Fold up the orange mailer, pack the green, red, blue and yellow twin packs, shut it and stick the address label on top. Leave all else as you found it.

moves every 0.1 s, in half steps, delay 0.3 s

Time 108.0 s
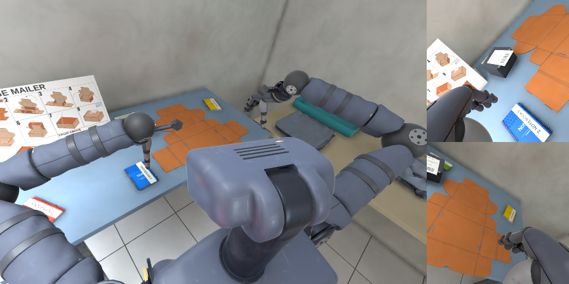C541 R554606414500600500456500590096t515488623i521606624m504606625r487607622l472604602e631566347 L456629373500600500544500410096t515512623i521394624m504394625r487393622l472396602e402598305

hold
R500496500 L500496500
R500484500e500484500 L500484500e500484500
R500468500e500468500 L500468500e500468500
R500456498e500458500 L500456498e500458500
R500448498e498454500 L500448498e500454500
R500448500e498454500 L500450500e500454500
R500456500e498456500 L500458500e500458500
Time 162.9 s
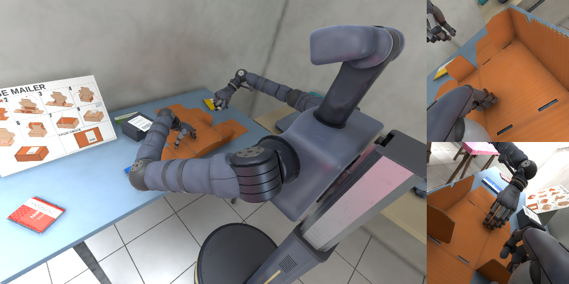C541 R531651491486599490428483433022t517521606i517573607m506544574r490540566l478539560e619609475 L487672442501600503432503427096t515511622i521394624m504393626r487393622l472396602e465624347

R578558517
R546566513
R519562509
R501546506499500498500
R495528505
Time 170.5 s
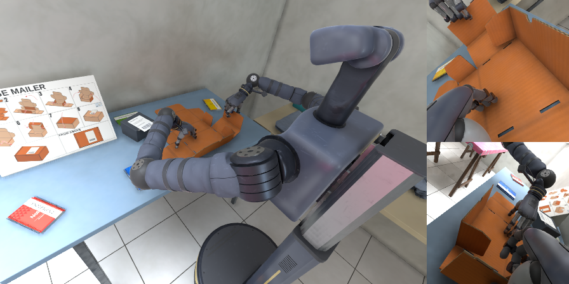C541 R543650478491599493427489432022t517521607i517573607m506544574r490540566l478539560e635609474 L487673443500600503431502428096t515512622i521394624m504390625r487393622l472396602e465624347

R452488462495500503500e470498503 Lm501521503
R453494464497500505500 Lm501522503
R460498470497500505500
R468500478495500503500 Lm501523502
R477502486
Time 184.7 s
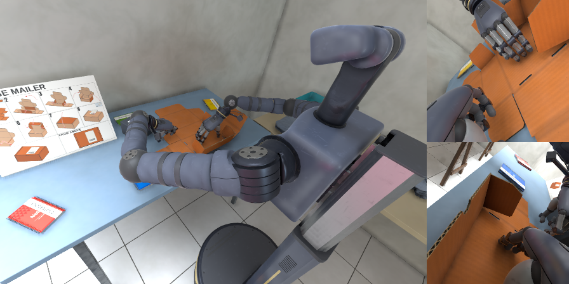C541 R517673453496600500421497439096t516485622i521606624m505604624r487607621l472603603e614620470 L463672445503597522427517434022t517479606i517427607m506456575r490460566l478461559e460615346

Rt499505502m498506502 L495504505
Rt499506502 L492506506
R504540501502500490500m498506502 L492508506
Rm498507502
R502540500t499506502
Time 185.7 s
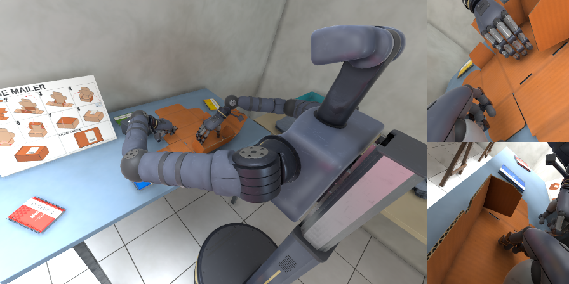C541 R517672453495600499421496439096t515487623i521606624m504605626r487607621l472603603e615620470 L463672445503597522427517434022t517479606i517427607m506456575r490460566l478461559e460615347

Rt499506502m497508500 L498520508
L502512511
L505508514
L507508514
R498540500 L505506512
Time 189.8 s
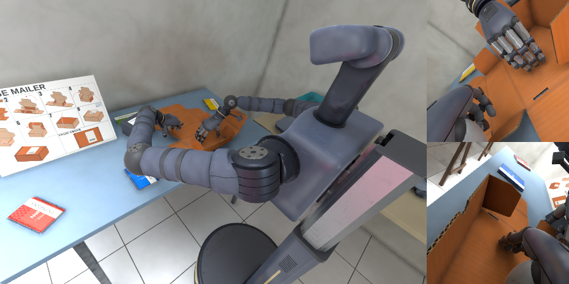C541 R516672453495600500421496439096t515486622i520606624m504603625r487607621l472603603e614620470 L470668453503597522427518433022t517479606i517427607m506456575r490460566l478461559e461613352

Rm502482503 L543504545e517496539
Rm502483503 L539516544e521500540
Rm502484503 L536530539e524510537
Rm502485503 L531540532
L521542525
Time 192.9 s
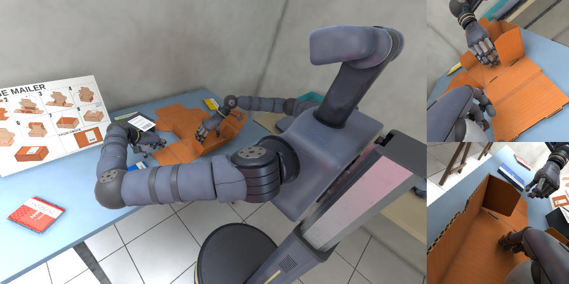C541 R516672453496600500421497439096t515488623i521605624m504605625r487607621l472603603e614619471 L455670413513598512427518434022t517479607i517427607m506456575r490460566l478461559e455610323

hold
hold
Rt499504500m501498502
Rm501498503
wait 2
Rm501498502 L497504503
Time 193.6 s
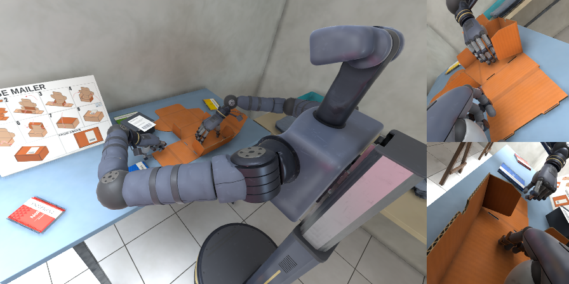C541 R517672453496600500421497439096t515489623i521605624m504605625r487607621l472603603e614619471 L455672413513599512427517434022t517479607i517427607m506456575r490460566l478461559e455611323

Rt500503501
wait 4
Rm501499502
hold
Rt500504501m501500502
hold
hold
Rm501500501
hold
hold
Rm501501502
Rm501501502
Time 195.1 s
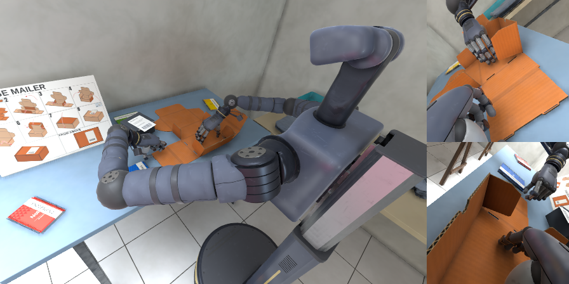C541 R517672453496600500421497439096t515489623i521605624m504606625r487607621l472603603e614619471 L456672413513599512427517434022t517479607i517427607m506456575r490460566l478461559e455611323

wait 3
Rt501503501
hold
hold
Rt501503500m501502501
L497506503
L499516504
L503526505
L503524507
L502518509
L504510509
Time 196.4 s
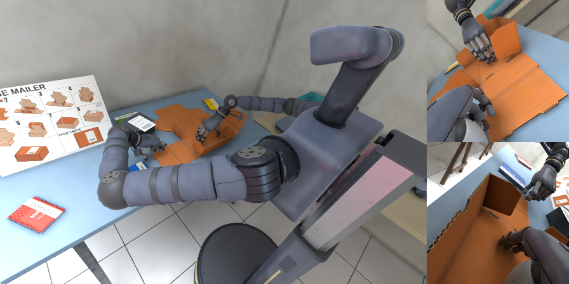C541 R517672453497600501421498439096t515490622i521605624m504607625r487607621l472603603e614619471 L456674414513599512427517434022t517479607i517427607m506456575r490460566l478461559e455612324

L505508512
R503540497 L507508512
R503540495m501501502 L507506512t499500500
R501540494m500501502 L507502512500500498500
R501540494 L508496510
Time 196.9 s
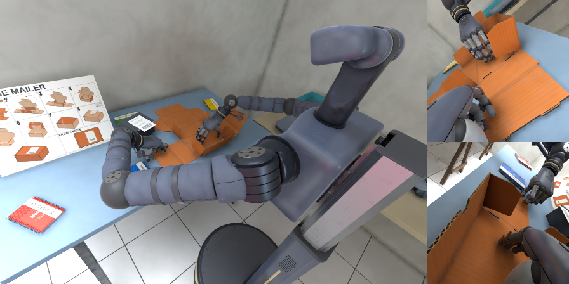C541 R517672453497600501421498439096t515490622i521605624m504607625r487607621l472603603e614619471 L457676415512599512427517433023t517479606i517427607m506456575r490460566l478461559e456613325

R501540494 L508488510
R502540492m500503502 L507480512t500496498
R500540492m500504502 L511472515e495484503
L514466518t500494497e493480504
Rm500507501 L518466521
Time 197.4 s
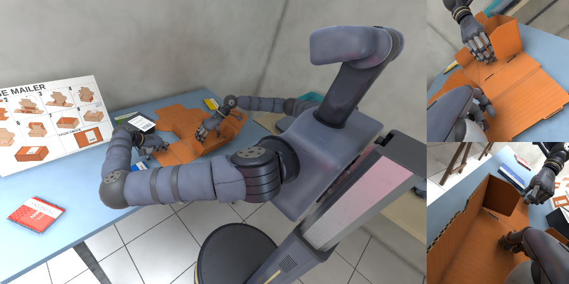C541 R516672453496600500421497439096t515488622i521605624m504604625r487607621l472603603e614619471 L458674416512599512428517433026t516482608i517427607m506456575r490460566l478461559e456613325

Rt500504501m500509501 L521470524t499492496
Rm500509500 L525474526
Rm500510500 L528478529t499492497
Rm501511500 L531484532t500493498
Rm501512500 L531490532
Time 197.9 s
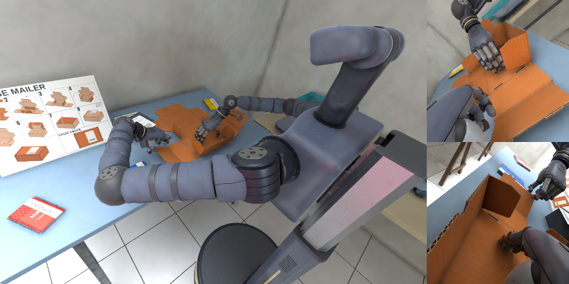C541 R516672452495600500421496439096t515488622i521605624m504602626r487607621l472603603e614619471 L460664418512599512428517433025t517481606i517427607m506456575r490460566l478461559e454609324

Rm501513499 L529496532t500496500
Rm501513499 L523500524
R505542497m501513499 L502504499t500499502
R506542499m501510499 L483508469t500501503
R508540502 L475526443t501502503
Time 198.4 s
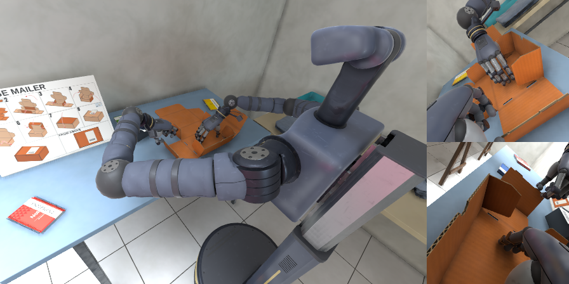C541 R516672453496600500421497439096t515489622i521605624m504604626r487607621l472603603e614619471 L467657424512599512427517433018t516475603i517427607m506456575r490460566l478461559e454606328

R510540502t501502501m500504500 L475550432t501503502e504504441
Rm500502500 L485570435t500504500e507508446
Rt502501501m500500501 L495572445t500503500
Rt502501500m500499501 L499548471
Rm500498501
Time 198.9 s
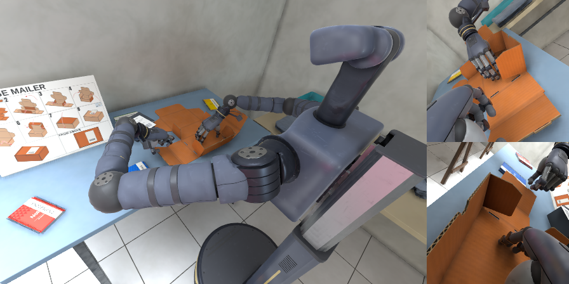C541 R516672453498600501421499439096t515491623i521605624m504613625r487607621l472603603e613619471 L464664411512598512428518433020t517477607i517427607m506456575r490460566l478461559e454607319

Rm500497501
Rm500496502
Rm500495502
Rm500493503
Rt502502501m500492503
R510540502m500491503
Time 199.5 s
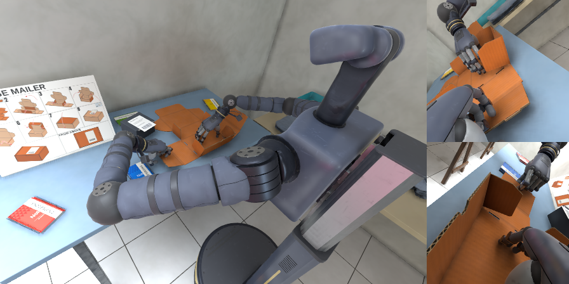C541 R516673453498600501421499439096t515490622i521605624m504612624r487607621l472603603e613618471 L464672405513598512428518433022t517479606i517427607m506456575r490460566l478461559e455609313

Rm500491503
Rm500490503
Rm500489503
Rt503502501m500488503 L499506506
Rm500487503 L501520506
Rt503503501m500486503 L504532509
L511524515
Rm501485503 L518506521
L523480526503500497500i500500501
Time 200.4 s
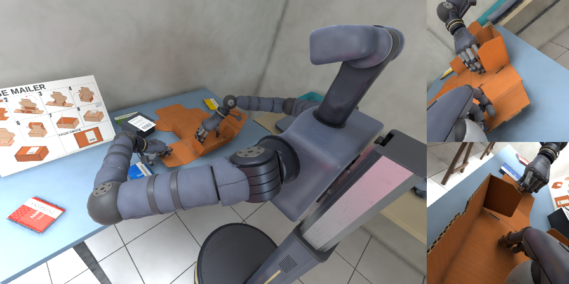C541 R516673452497600501421498438096t515489623i521605624m504611624r487607621l472603603e613619471 L464673406513598512427518433022t517479606i517427607m506456575r490460566l478461559e455610313

Rm501484503 L524460528506500493500
Rm501483503 L524452528506500493500
Rm501482503 L526454529506500493500e494486507
L529454532500500498500
Rm501481504 L531454532492500506500
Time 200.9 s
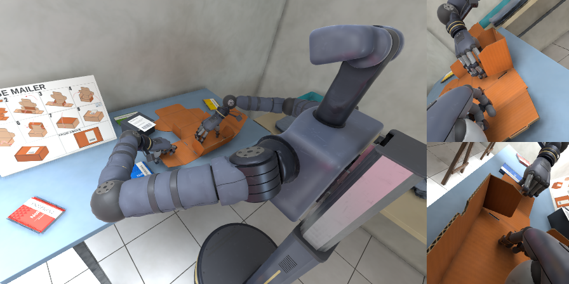C541 R516673452497600501421498438096t515489623i521605624m504610624r487607621l472603603e613619471 L469671411515598515428521434022t517479606i517427608m506456575r490460566l478461559e456611316

Rm501480504 L533454535489500512500
L533456535489500512500
Rm501479503 L534458537492500508500
Rm501478503 L534460537493500504500
Rm501477503 L536466539
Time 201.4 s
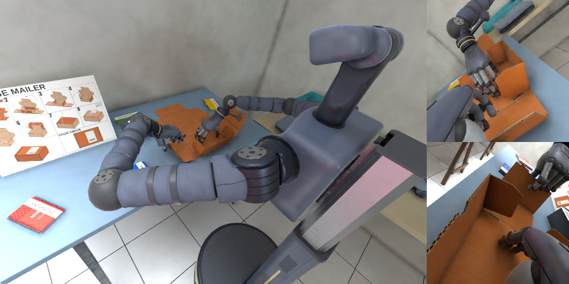C541 R516672452497600501421498438096t515489623i521605624m504610625r487607621l472603603e613619471 L477658418513598513428518433023t517479607i517427608m506456575r490460566l478461559e454606321

L539470542
Rm501476503 L541474543e501486539
L541478543502500499500e503488540
Rm501475503 L541484545503500497500e505496538
L541492545503500495500
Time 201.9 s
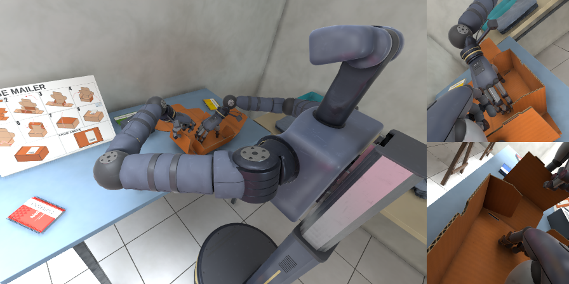C541 R516672452497600501421498438096t515489623i521605624m504610625r487607621l472603603e613619471 L487647427509599508427511433023t517479607i517427608m506456575r490460566l478461559e453602332

Rm501474503 L536498539503500497500t500499499
Rm501473502 L529500532503500497500
L521500525503500497500
R513540505m501473502 L511500515503500497500
L490498498
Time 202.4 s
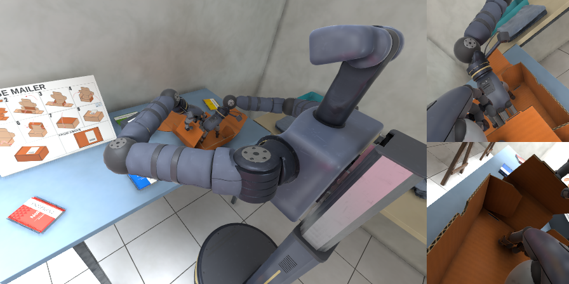C541 R516672452497600500421498438096t515488623i521605624m504609625r487607621l472603603e613619471 L498643437511599510427515433023t517479606i517427608m506456575r490460566l478461559e454601343

L470496479502500499500t500500501
Rt502503500m500479502 L450492461503500497500
Rm500481502 L440492451e487494433
Rm500483503 L436494448501500496500e490490432
Rt504503501m500485503 L436498448
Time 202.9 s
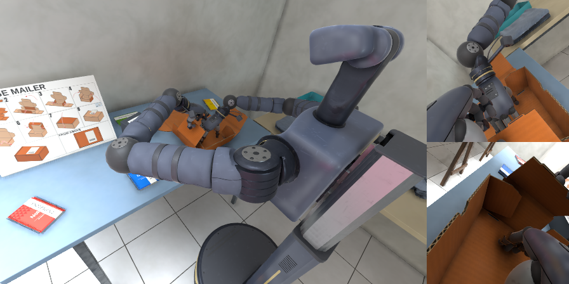C541 R516672452496600500421497438096t516489623i521605624m505602625r487607621l472603603e613619471 L499641438513598513427518434022t517478606i517427608m506456575r490460566l478461559e454601342

Rt503504501m500487503 L436500450
Rm500488503 L438500450
Rm499490503 L446498458
Rm499491503 L456498469
Rm499492503 L466498478
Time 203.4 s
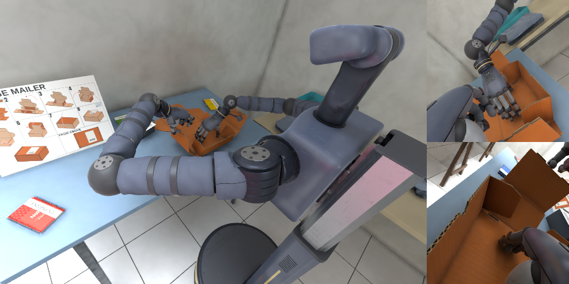C541 R516672452495600500421496438096t515488622i521605624m505600626r487607621l472603603e614619471 L483639423515598515428521434022t517479607i517427608m506456575r490460566l478461559e452600324

Rm499493502 L477498486
Rm499494502
Rm499495502 L495502503
Rm499496502 L497504505
Rm499497502
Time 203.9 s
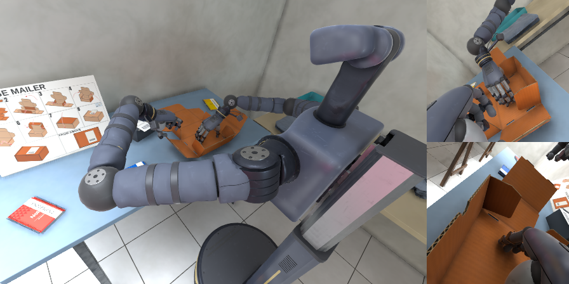C541 R516672452496600500421496438096t515489622i521605624m504601626r487607621l472603603e614619471 L473638413515598515428521434022t517479607i517427608m506456575r490460566l478461559e453599315

Rt503503501m499498502
Rm499499502
Rm499500502
Rm499501502
Rm499502502 Lt500502503i500497505m500500503r500500501
Rm499503502 Lt501509512i500488514m499497520r500503509l501501503
Rm499504502 Lt502521517i502476516m498475542r498491538l501501523
Lt499528512i503474509m498451543r497462553l498480545
Rm498505501 Lt499522504i504485502m499444527r496435541l491446541
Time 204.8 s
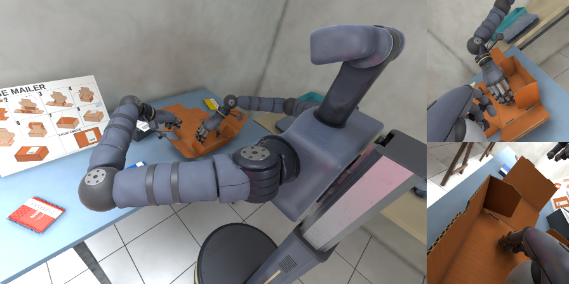C541 R516672453496600500421497438096t515491623i521605624m504602626r487607621l472603603e614619471 L472638413515598514428521434025t517480609i516425612m506456577r490460567l478461560e453599315

Rt504501501m498506501 Lt498511500i503494500m500466508r498444516l492441519
Lt498505499i502497499m500482500r501473501l496461499
Rt504501500m498507500 Lr501490498l500482493
Rt504500500m498508500 Ll501491496
Li500499500m500499500l500495497
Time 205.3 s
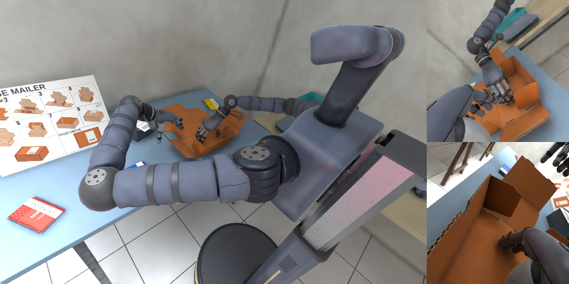C541 R517672453496600500421497438096t515492623i521605624m505603626r487607621l472603603e614619471 L472638413515598514428521434096t516511624i521396625m504399626r486399623l471408608e453599315

Rt504500500m497509500
hold
Rm497510499
hold
Rm497511499
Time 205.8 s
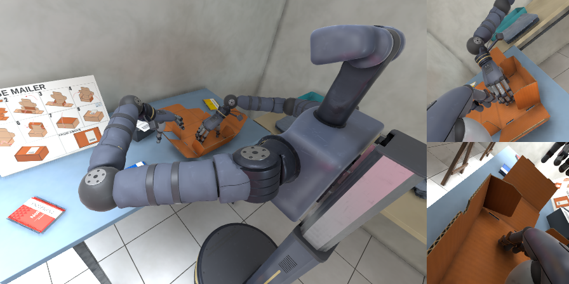C541 R517672453496600500421497438096t515492623i521605624m504603626r487607621l472603603e614619471 L472638413515598514428521434096t515512623i521394624m504394625r487394622l472396602e453599315

L496502509t500496501i500508501m500505500r500504500l500503502
L495498530497500503500t500489501i500516501m500512500r500512500l500509505
L493494556497502505500t500487501i500514501m500512500r500512500e495490556
Rt505500500m499505500 L494496587494502507500t500487500i500512500m500512500r500512500l501509504
L495502608494502509500t500488500i500512500m500512500r500512500l501510503
Rm499504500 L499512615493500511500t500488500i500511500m500512500r500512500l501511502
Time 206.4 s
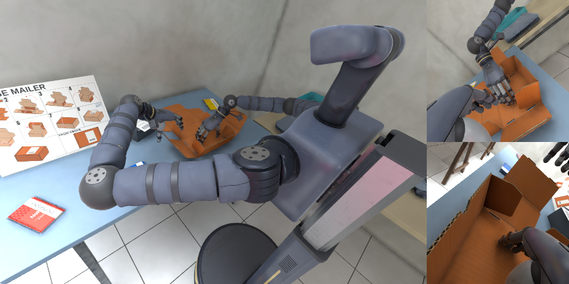C541 R517672453497600501421498438096t515492623i521605624m503609625r487607621l472603603e613619471 L472637415514598514428520434091t515507624i521404625m504399625r487399622l472399604e452599318

L500520613496498509500t500487500i500512500m500512500r500512500l500512501
Rm499503501 L502526612496496509500t500489500i500511500m500512500r500512500l500512500
Rm499502501 L502534605496496509500t500490500i500506500m500511500r500510500l500510500e539496606
L500564568498498508500t500498500i500503500m500505500r500505500l500504500e530512565
Rt504500500m499501501 L498590526t500497500m500503500r500503500l500503500e517534523
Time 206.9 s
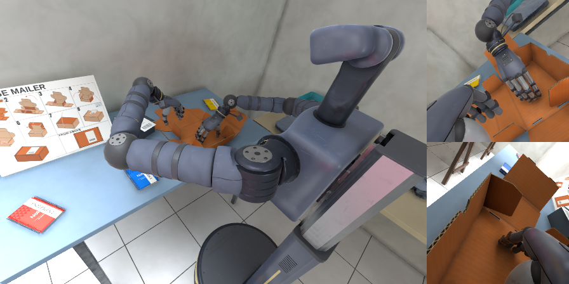C541 R517672453497600501421499438096t516492623i521605624m504609624r487607621l472603603e613618471 L472638441507599508426511433051t515487624i521423626m504419625r487419622l473417609e455598346

L495584505t500499500i500502500m500501500
Rm499500502 L496558501t501492499i500505499m500503500
Rt503500500 L497540503t500498500i500501500m500501500
Rt503501500m499500502 L497532503i500498500
L497524503i500497500
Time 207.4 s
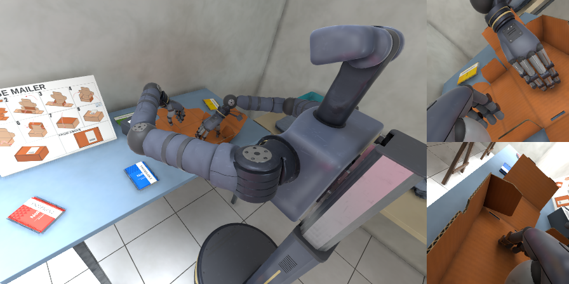C541 R517672453497600501421498438096t516491622i521605624m504609625r487607621l472603603e613619471 L472654455502600506427506432034t515478625i521430626m504429625r487429622l473427609e462603361

Rm500499502 L497518503
Rm500498502 L497512503
hold
hold
Rm499497502
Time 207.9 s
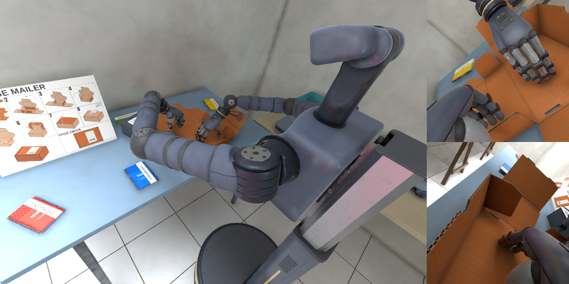C541 R517672453497600501421498438096t516491622i521605624m504609625r487607621l472603603e614619471 L472661455502600507427506432031t515476624i521430625m504430625r487430622l473427609e463607361

hold
Rm499496502
hold
Rm500495502
Lt500494500i500504500m500505500r500505500l500504500
hold
Rm500494502 Li500504500m500505500r500506500l500505500
Lt500495500i500504500m500505500r500506500l500505500
Lt500496500i500504500m500505500r500506500l500505500
Rm500494502 Lt500495500i500504500m500505500r500506500l500505500
Rm500493502 L501502504497500505500t500495500i500504500m500505500r500506500l500505500
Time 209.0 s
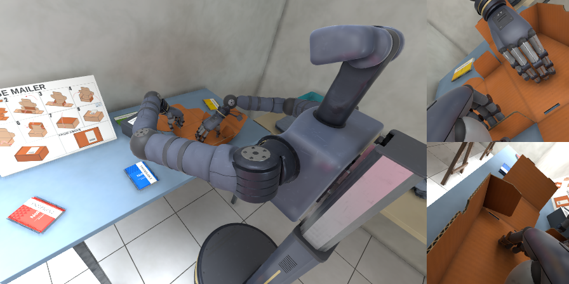C541 R516672453497600501421498438096t516490622i521605624m504608625r487607621l472603603e613619471 L472662455502600507427506432021t515471625i521434625m504435625r487435622l473432609e463607361

L509498504490500514500t500495500i500504500m500505500r500506500l500505500
L516494502492500517500t500495500i500505500m500505500r500506500l500506500
L520490492499498514500t500495500i500505500m500505500r500505500l500506500
Rm500492503 L521490482504496511500t500499500i500505500m500505500l500505500
L522490478506496508500i500505500r501501499e479484466
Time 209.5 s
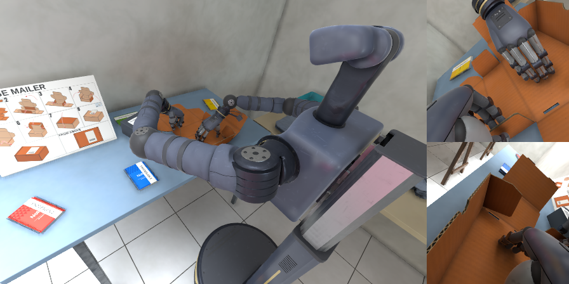C541 R516672453497600501421498438096t516490622i521605624m504608625r487607621l472603603e613619471 L473661455497600504427500432007t515464625i521440625m504443625r487445622l472440609e463605362

L522494478506496508500t501499499i500505500m500500499e481484467
L524498479506496508500t502485495i500504498m500503498r501503499l500504500e484488465
L524502479506494508500t503475491i499507496m500506497r500502499
Rm500491503 L524506479507494506500t505469487i499511494m501508496r500504498
L524510477507494506500m501509496r501505498
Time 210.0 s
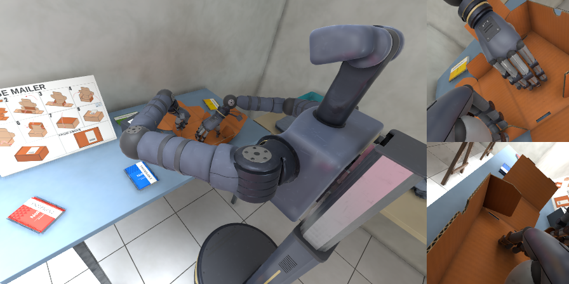C541 R516672453497600501421498438096t516490622i521605624m504608625r487607621l472603603e613619471 L479658450485599507429494430002t514464625i521447626m504447626r488447622l472447609e458601355

L526514475507494504500r501505498
L524520475507494504500
Rm498490503 L525526473508494502500l501500500
L524532475506494499500t509471487i499509496l503500500
L522536478502496499500t512471487i499505497m500509495l504500500
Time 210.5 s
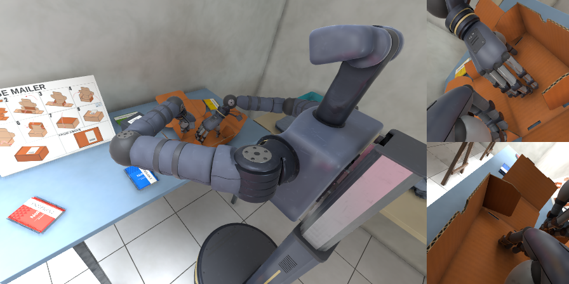C541 R516672453497600500421498438096t516490622i521605624m505608625r487607621l472603603e613619471 L484658445477596515433496426000t512461625i521449624m504447626r487446622l472450609e455600347

L517538481499496496500t509471487i499505497m500508495r501505498l503499500
L512540484495496495500
Rm499489503 L502532490495496495500t509473488m502512494r501507497l499497501
Rm499489503 Lt509475489l496496502
Ll494495503
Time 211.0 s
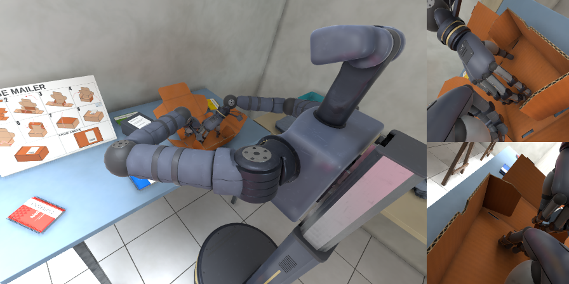C541 R517672453497600500422498438096t515490622i521605624m504608625r487607621l472603603e613619471 L490660440472593524435501424000t509458624i520455621m503445627r487444623l473454608e454602340

Lt510475489
Ll492495502
Rm499488503 Lm501514493r502509496l492495502
Ll491494502
Ll490494503
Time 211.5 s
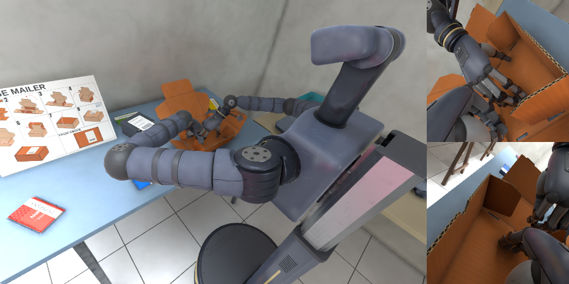C541 R517672452497600501422498438096t515490622i521605624m504607625r487607621l472603603e613619471 L491661439473593525436502423000t509457623i520455621m503444627r487443623l476454608e454604339

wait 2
Rm499487503 Lm503515493r501508496l489494502
L494526499
L497532497
L499538496t511477489m503516492r501508497l488494503
L499546494t509476489m503513495r501505498l498498502
